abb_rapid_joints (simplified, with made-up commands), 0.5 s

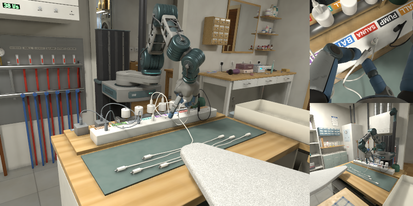R joints -26 42 33 104 -41 73 4, 463 106 914, -49 33 -81, 86 37 -36, 8, tips 0 -14 157, 109 0 149, 0 14 157, -108 0 150. Torso joints 587. Base. Camera 1179 -541 1180, -80 53 -28, 54 84 4
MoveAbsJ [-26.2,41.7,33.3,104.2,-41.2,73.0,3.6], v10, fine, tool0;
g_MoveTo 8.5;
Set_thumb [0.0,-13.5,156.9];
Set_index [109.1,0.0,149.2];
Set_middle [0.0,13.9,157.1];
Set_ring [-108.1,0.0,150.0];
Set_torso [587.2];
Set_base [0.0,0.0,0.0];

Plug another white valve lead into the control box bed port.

MoveAbsJ [-27.4,28.6,15.3,110.2,3.3,80.4,0.4], v150, fine, tool0;
g_MoveTo 0.0;
Set_thumb [0.0,-8.5,154.8];
Set_index [98.7,0.0,155.8];
Set_middle [0.0,5.0,153.2];
Set_ring [-97.6,0.0,155.5];
